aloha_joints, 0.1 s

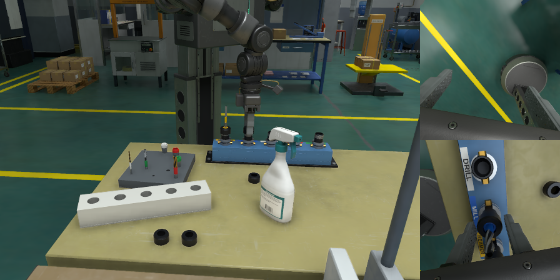R joints 96 27 -125 110 -58 -5 -65, 467 -220 116, 0 0 -100, 81 -58 0, 42. L joints -6 132 7 114 -69 37 126, 375 510 441, 0 0 -100, 0 -100 0, 110. Torso joints 754. Base. Camera 1182 -933 503, -73 56 -39, 61 79 0
[-0.107, 2.311, 0.115, 1.984, -1.198, 0.651, 2.197, 1.00, 1.683, 0.470, -2.185, 1.918, -1.009, -0.089, -1.131, 0.39, 0.754, 0.000, 0.000, 0.000]

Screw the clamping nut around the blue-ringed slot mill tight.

[-0.101, 2.319, 0.116, 1.978, -1.203, 0.663, 2.191, 1.00, 1.692, 0.477, -2.179, 1.929, -1.015, -0.086, -1.637, 0.39, 0.749, 0.000, 0.000, 0.000]
